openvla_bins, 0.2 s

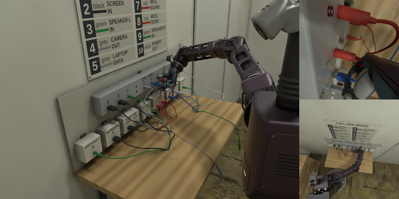R 34 -68 1054, -85 34 -40, 22 92 33, 3, tips 13 27 91, 15 48 94, 5 38 52, -9 36 46, -19 36 43. Base. Camera 1422, -5 -92 -40

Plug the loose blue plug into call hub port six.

126 128 129 128 128 128 0 128 128 128 128 128 128 128 128 128 128 128 128 128 128 128 128 128 128
